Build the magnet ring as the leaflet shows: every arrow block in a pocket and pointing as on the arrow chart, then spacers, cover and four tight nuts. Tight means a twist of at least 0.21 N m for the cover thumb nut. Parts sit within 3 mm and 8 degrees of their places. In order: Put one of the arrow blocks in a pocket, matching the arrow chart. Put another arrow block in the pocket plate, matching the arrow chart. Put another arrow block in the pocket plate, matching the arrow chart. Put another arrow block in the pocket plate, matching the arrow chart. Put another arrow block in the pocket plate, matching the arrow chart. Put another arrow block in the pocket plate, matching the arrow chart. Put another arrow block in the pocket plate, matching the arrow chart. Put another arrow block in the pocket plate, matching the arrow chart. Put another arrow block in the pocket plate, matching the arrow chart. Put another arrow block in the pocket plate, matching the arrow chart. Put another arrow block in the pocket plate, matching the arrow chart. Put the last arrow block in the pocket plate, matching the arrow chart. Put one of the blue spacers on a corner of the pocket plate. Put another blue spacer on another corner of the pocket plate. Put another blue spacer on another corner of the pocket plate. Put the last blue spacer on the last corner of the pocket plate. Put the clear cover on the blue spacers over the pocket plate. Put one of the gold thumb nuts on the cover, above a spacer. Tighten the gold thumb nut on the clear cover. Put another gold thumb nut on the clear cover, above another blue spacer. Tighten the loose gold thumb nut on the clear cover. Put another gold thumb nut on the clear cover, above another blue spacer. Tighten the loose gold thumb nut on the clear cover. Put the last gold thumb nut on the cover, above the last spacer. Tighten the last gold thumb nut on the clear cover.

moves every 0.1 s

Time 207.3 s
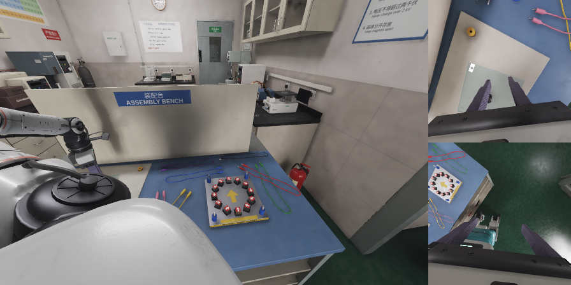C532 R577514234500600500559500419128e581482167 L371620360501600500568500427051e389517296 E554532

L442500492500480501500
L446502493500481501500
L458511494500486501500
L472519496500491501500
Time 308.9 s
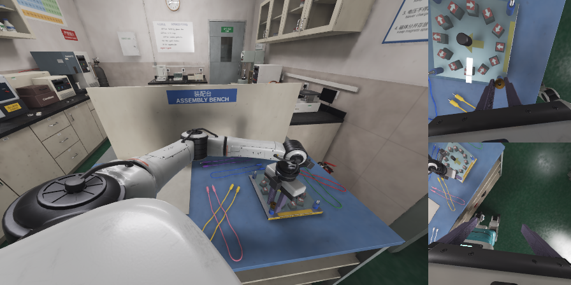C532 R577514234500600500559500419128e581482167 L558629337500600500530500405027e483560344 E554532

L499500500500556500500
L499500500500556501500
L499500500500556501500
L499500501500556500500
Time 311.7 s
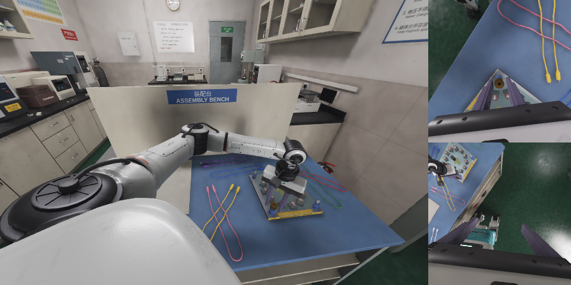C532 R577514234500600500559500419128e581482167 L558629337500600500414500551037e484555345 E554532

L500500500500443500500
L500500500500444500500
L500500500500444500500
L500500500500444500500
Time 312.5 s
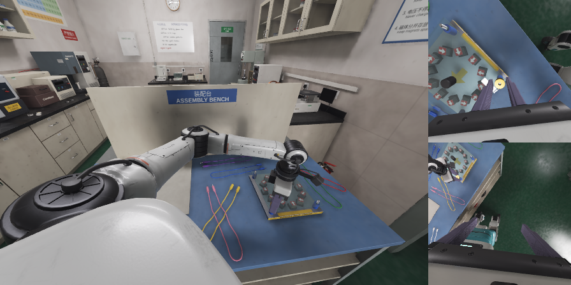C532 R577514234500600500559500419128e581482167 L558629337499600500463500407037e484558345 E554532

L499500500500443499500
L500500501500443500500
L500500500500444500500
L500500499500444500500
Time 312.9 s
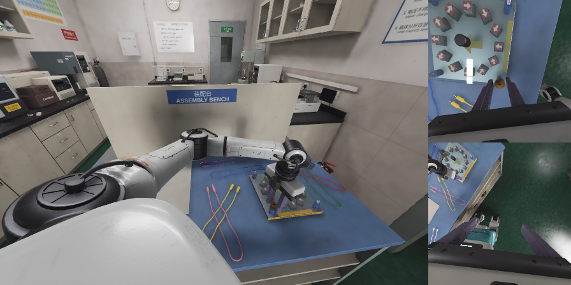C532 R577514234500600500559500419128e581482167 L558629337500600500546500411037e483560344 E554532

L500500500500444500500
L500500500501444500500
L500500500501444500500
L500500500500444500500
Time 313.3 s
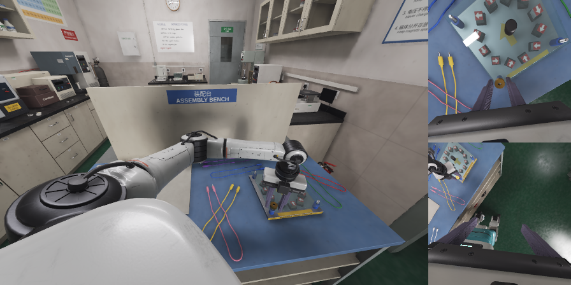C532 R577514234500600500559500419128e581482167 L558629337500600500597500477037e483562344 E554532

L500500500500444500500
L500500500500444500500
L500500500500444500500
L500500500500443500500
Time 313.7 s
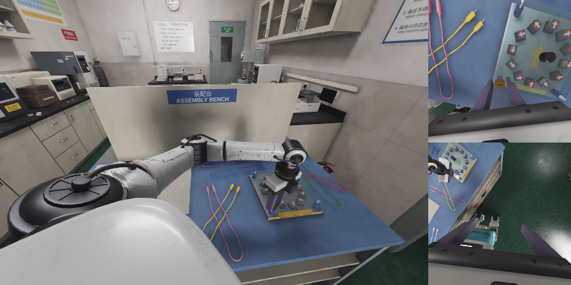C532 R577514234500600500559500419128e581482167 L558629337500600500581500559037e483565343 E554532

L500500500500447500463
L500500500500468500500
L500500500
L500500500500499500500
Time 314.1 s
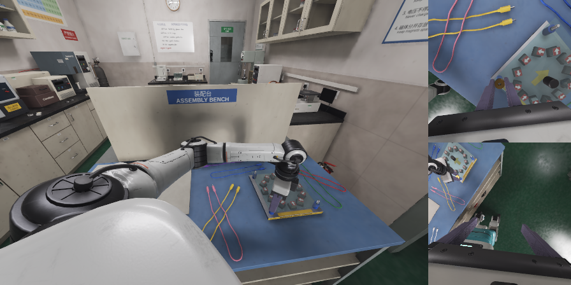C532 R577514234500600500559500419128e581482167 L558629337500600500552500586027e483567342 E554532

L500500500500504500500
L500500500500524500500
L500500500500545500500
L500500500500554500500
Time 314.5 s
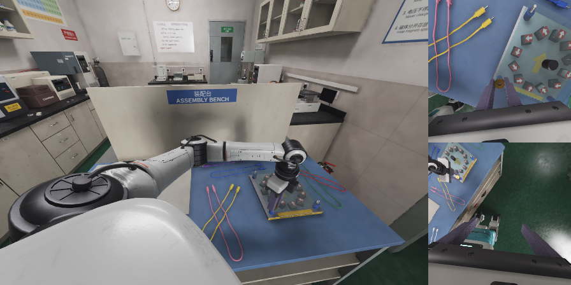C532 R577514234500600500559500419128e581482167 L558629337500600500578500562027e483566342 E554532

L500500500500556500500
L500500500500556500500
L500500500500556500500
L500500500500557500500
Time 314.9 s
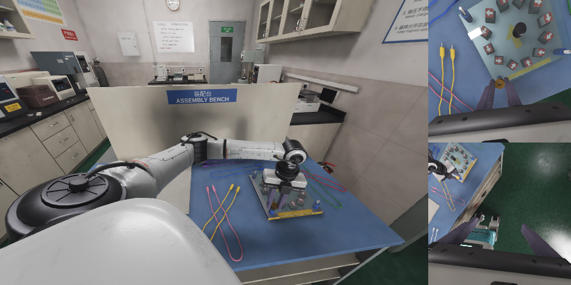C532 R577514234500600500559500419128e581482167 L558629337500600500596500471027e483563343 E554532

L499500500500557500500
L499500500500556500500
L499500500500556500500
L499500500500556500500
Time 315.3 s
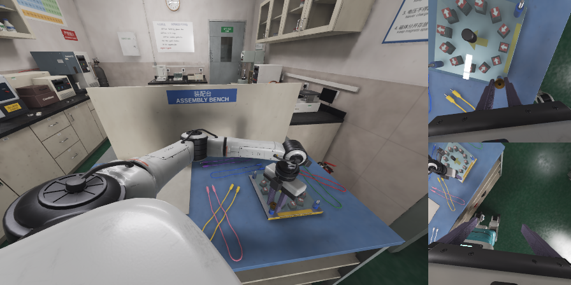C532 R577514234500600500559500419128e581482167 L558629337500600500540500409027e483561344 E554532

L499500500500556501500
L499500500500556501500
L499500500500557500500
L499500501500557500500
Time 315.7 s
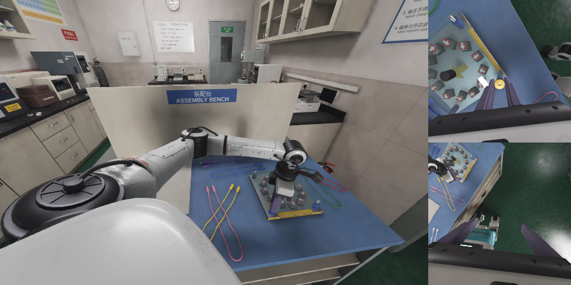C532 R577514234500600500559500419128e581482167 L558629337500600500467500406027e483559345 E554532

L499500501500556501500
L499500501500556501500
L499500501500556500500
L499500501500556500500
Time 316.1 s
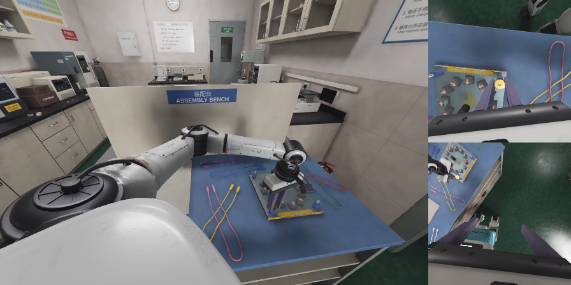C532 R577514234500600500559500419128e581482167 L558629337500600500403500474027e483557345 E554532

L499500501500556500500
L499500501500556500500
L500500501501556500500
L500500501501557500500
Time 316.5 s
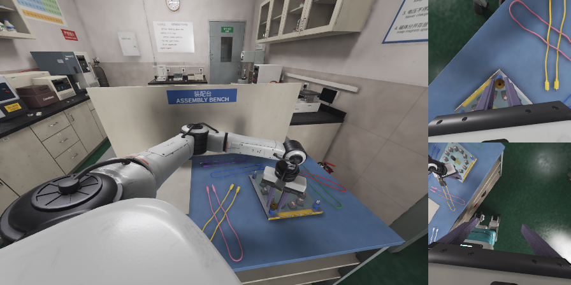C532 R577514234500600500559500419128e581482167 L558629337500600500417500556027e483556345 E554532

L500500501500557500500
L500500501500556501500
L500500501500552500500
L500500501501532500500
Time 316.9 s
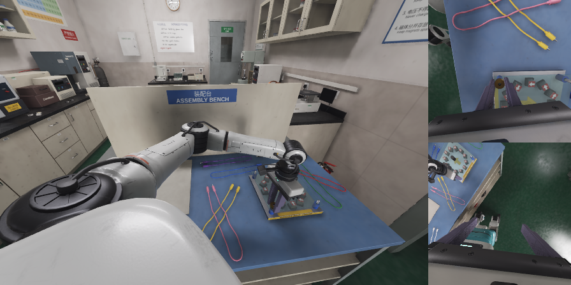C532 R577514234500600500559500419128e581482167 L558629337500600500476500597027e484554345 E554532

L500500501501511500500
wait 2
L500500501500500500514
L500500501500500500510
hold
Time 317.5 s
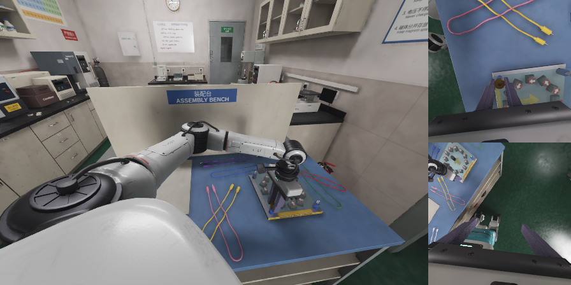C532 R577514234500600500559500419128e581482167 L558629337500600500486500599028e484554345 E554532

hold
L500500499500496500500
L500500499500476500500e502497500
L500500499500455500500
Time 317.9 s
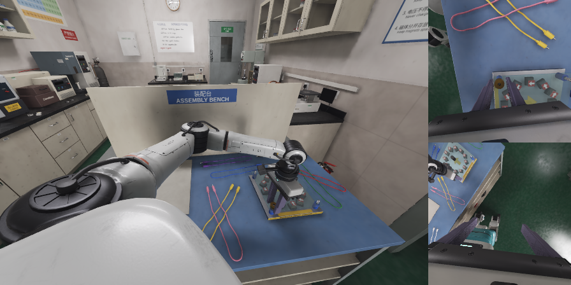C532 R577514234500600500559500419128e581482167 L558630337500600500470500595037e484554345 E554532

L501500500500446500500
L500500500500444500500
L500500500500444500500
L500500500500444500500
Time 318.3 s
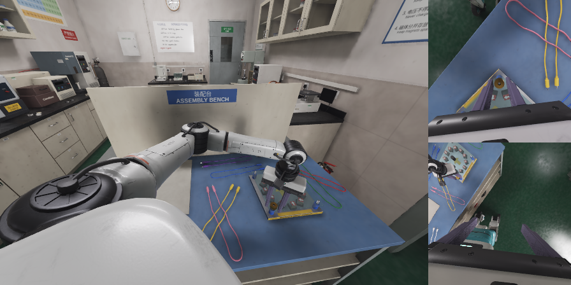C532 R577514234500600500559500419128e581482167 L558630337499600500409499541037e484555345 E554532

L500500500500443500500
L500500500500443500500
L500500500501444500500
L500499500501444500500
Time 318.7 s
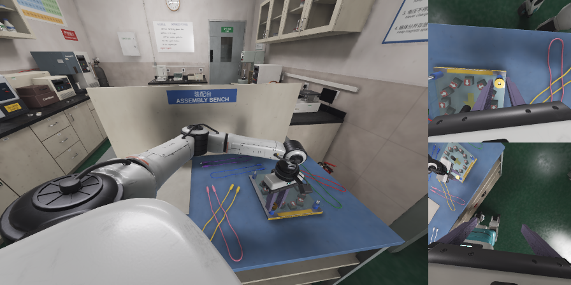C532 R577514234500600500559500419128e581482167 L558630337499600500406499467037e484557345 E554532

L500500499500444499500
L500500500500444499500
L500500500500444500500
L500500500500444500500
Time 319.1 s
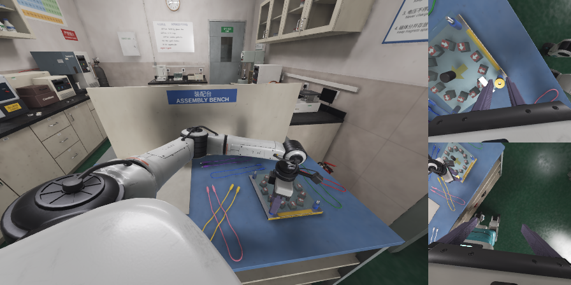C532 R577514234500600500559500419128e581482167 L558629337500600500473500404037e483558344 E554532

L500500500500444500500
L500500500500444500500
L500500500501443500500
L500500500501443500500
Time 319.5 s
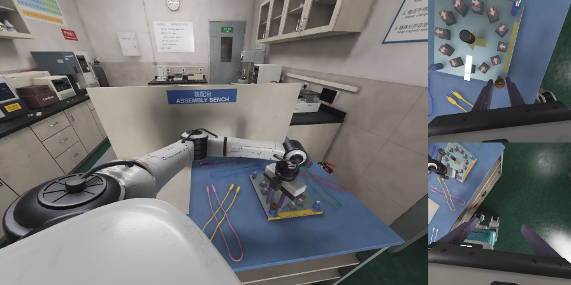C532 R577514234500600500559500419128e581482167 L558629337500600500556500417037e483561344 E554532

L500500500500444500500
L500500500500444500500
L500500500500444500500
L500500500500444500500
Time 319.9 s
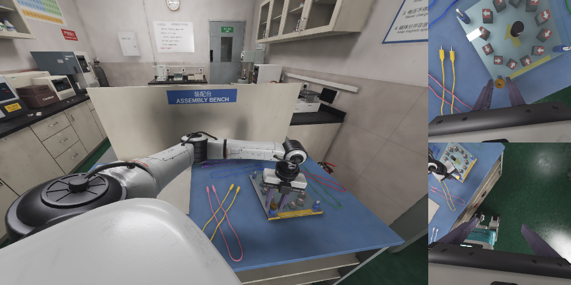C532 R577514234500600500559500419128e581482167 L558629337500600500599500488037e483563343 E554532

L500500500501444500500
L500500500501444500500
L500500500500444500500e500503499
L500500500500448500463
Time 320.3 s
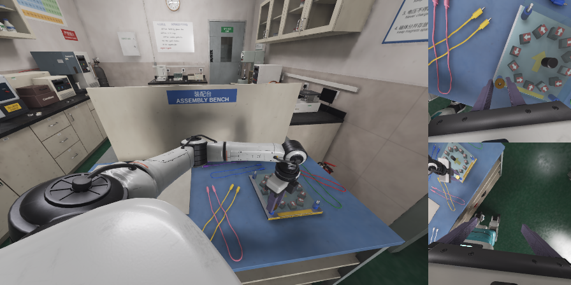C532 R577514234500600500559500419128e581482167 L558629337500600500581500559037e483565343 E554532

L500500500500467500500
hold
hold
hold
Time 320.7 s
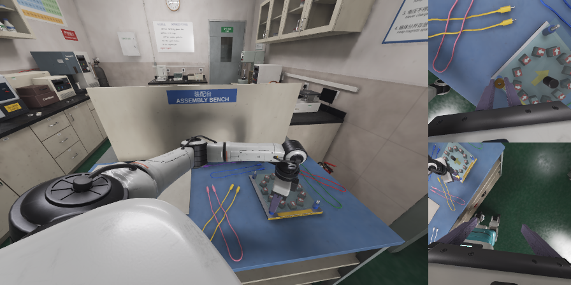C532 R577514234500600500559500419128e581482167 L558629337500600500551500586027e483566342 E554532

hold
L500500500500504500500
L500500500500524500500
L500500500500545500500
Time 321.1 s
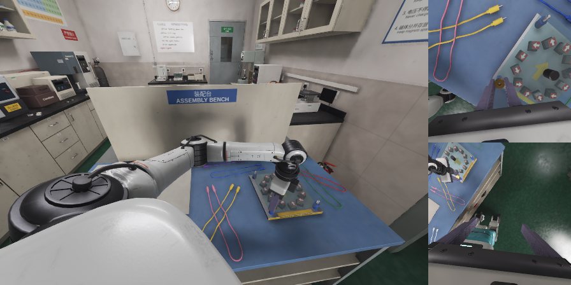C532 R577514234500600500559500419128e581482167 L558629337500600500571500570027e483566342 E554532

L500500500500554500500
L500500500500556500500
L500500500500556500500
L500500500500556500500
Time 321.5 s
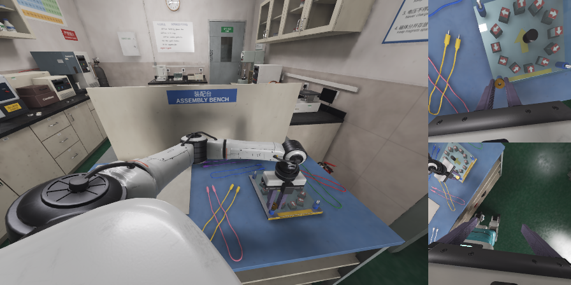C532 R577514234500600500559500419128e581482167 L558629337500600500600500492027e483563343 E554532

L500500500500557501500
L499500500500557501500
L499500500500556500500
L499500500500556500500
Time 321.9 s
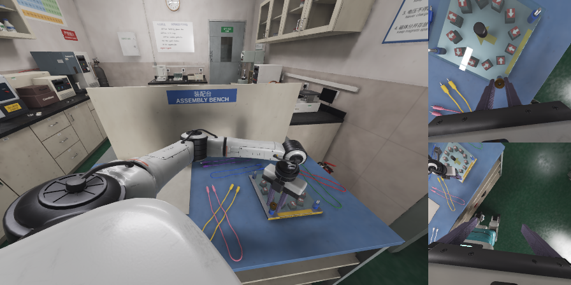C532 R577514234500600500559500419128e581482167 L558629337500600500559500419027e483561344 E554532

L499500500500556501500
L499500500500556501500
L499500500500556500500
L499500500500556500500
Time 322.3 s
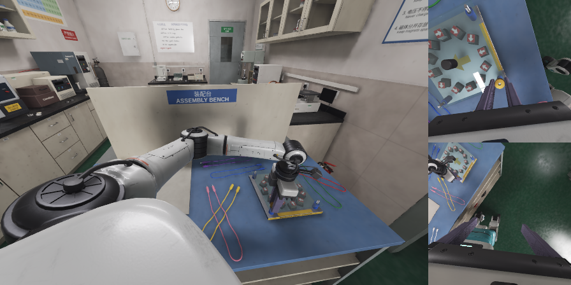C532 R577514234500600500559500419128e581482167 L558629337500600500478500403027e483559344 E554532

L499500500500557501500
L499500501500557501500
L499500501500556500500
L499500501500556500500
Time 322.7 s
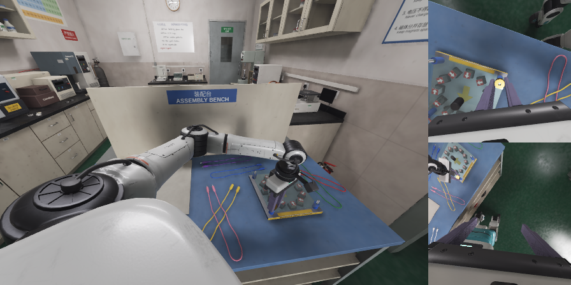C532 R577514234500600500559500419128e581482167 L558629337500600500417500445027e483557345 E554532

L499500501500556501500
L499500501500556501500
L499500501500556500500
L500500501501556500500
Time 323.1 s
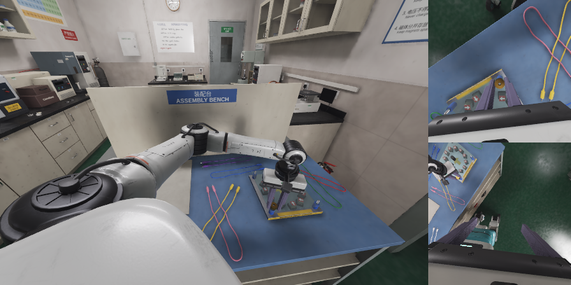C532 R577514234500600500559500419128e581482167 L558629337500600500407500537027e483556345 E554532

L500500501501557500500
L500500501500557500500
L500500501500556500500
L500500501500552500500
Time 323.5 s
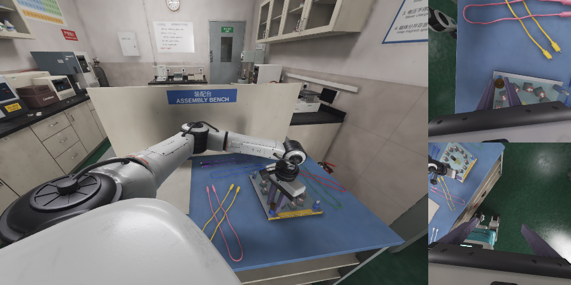C532 R577514234500600500559500419128e581482167 L558630337500600500467500594026e483554345 E554532

L500500501500532500500
L500500501500511500500
hold
hold
L500500501500500500514
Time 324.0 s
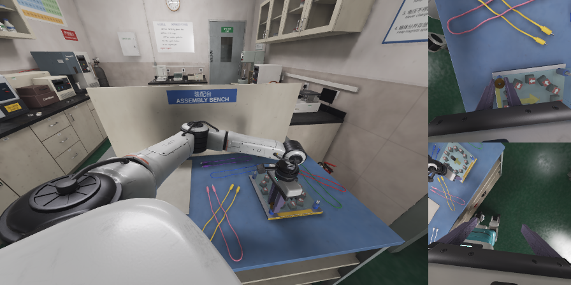C532 R577514234500600500559500419128e581482167 L558630337500600500486500599027e484554346 E554532

L500500501500500500511
hold
hold
L500500499500496500500
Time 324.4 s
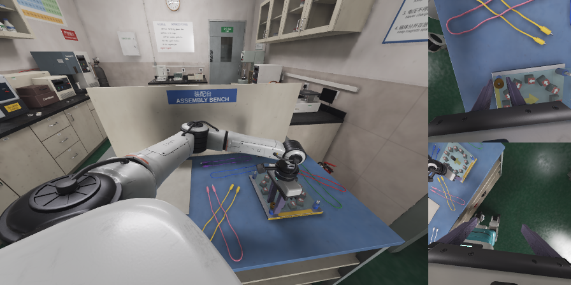C532 R577514234500600500559500419128e581482167 L558629337500600500485500599038e484554345 E554532

L500500499500476500500
L500500499500454500500
L500500500500445500500
L501500500500444500500e500499500
